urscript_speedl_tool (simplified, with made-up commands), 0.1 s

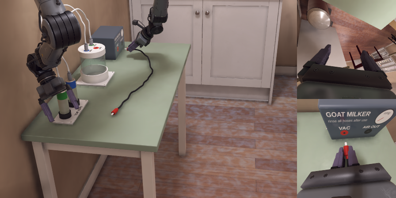R -137 842 2140, -69 67 29, 20 -20 96, 16. L -344 749 1296, 41 78 -47, 91 -39 14, 94. Base. Camera 1678, -2 48 88, 100 5 0

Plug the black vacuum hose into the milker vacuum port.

right: speedl(in_tool([0.010, 0.001, 0.017, -0.02, -0.02, -0.02]), a=5)
right: rq_move(254)
left: speedl(in_tool([0.000, 0.000, 0.000, 0.00, 0.00, 0.00]), a=5)
left: rq_move(0)
set_base([0.000, 0.000, 0.00])
